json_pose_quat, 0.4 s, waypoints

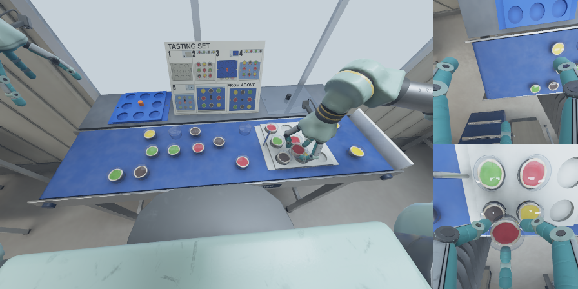R 351 -309 95, 0 1 -100, -51 -86 -1, 49, tips 0 -33 146, 28 16 146, -28 16 146. L 519 458 271, 0 0 -100, 39 -92 0, 142, tips 0 82 147, 71 -41 147, -71 -41 147. Base. Camera 98 -6 504, 58 -5 -81, -8 -100 0
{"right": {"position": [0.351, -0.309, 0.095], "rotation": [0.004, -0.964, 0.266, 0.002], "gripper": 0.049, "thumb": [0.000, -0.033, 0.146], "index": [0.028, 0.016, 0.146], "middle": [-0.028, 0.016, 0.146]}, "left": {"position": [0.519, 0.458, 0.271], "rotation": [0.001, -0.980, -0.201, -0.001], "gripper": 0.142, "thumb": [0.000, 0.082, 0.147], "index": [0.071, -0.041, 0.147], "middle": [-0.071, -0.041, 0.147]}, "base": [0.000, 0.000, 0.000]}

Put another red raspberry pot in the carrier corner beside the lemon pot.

{"right": {"position": [0.356, -0.421, 0.077], "rotation": [0.000, -0.944, 0.330, 0.002], "gripper": 0.034, "thumb": [0.000, -0.025, 0.144], "index": [0.018, 0.011, 0.143], "middle": [-0.019, 0.011, 0.143]}}
